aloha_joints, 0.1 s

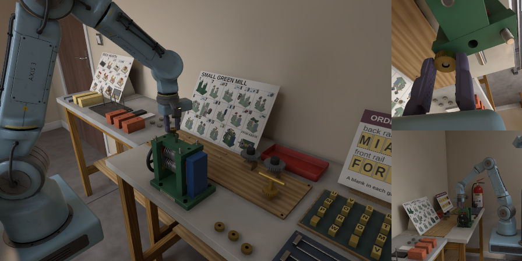R joints 25 15 14 116 -19 58 -102, 457 -87 1034, -1 2 -100, -98 20 1, 25. Torso joints 517. Base. Camera 0 -670 1369, 64 64 -42, 71 -71 -1
[0.432, 0.266, 0.248, 2.031, -0.334, 1.013, -1.786, 0.35, 0.517, 0.000, 0.000, 0.000]

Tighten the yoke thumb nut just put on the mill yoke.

[0.346, 0.269, 0.165, 2.021, -0.314, 1.016, -1.350, 0.21, 0.517, 0.000, 0.000, 0.000]
